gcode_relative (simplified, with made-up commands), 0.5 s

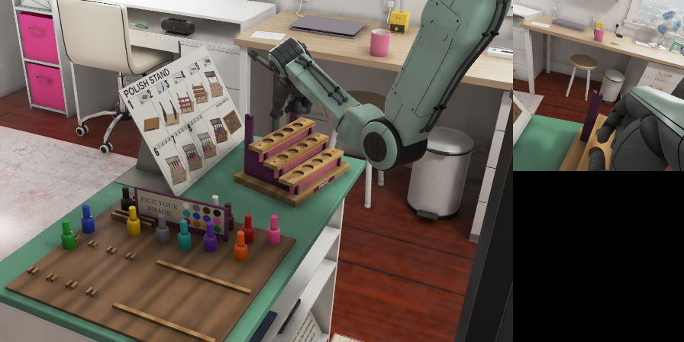R 308 -553 167, 25 -24 -94, -69 -72 0, 6, tips 23 38 128, 24 74 130, 8 52 88, -13 49 79. Base. Camera 480 900 803, -6 -87 -48, -100 6 2

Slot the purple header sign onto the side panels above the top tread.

G91 G1 X-0.3 Y0.0 Z0.4 A0.0 B0.0 C0.0 S25.4
M100 (thumb) -0.1 -18.6 15.5
M100 (index) -0.9 23.3 17.1
M100 (middle) -1.5 7.1 26.6
M100 (ring) 0.0 0.4 1.0
